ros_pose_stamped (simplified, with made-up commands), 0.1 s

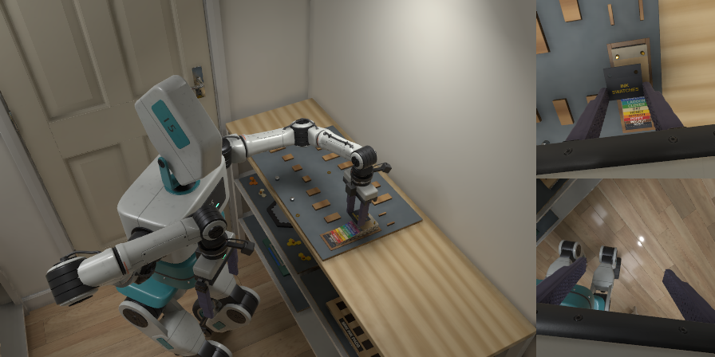R 298 -225 249, 0 0 -100, 0 -100 0, 128. L 513 313 74, -1 0 -100, 74 -67 -1, 57. Base. Camera 726 -838 1308, -31 67 -68, 92 39 -3
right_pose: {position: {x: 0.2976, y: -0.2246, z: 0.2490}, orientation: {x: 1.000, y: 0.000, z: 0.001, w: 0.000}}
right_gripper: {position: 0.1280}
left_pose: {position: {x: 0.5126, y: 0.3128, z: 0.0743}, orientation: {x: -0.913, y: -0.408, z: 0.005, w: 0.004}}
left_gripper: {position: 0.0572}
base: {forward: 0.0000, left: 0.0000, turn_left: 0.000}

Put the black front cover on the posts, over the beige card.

right_pose: {position: {x: 0.2974, y: -0.2244, z: 0.2491}, orientation: {x: 1.000, y: 0.000, z: 0.000, w: 0.000}}
left_pose: {position: {x: 0.5249, y: 0.3050, z: 0.0721}, orientation: {x: -0.914, y: -0.407, z: 0.000, w: 0.001}}
left_gripper: {position: 0.0513}
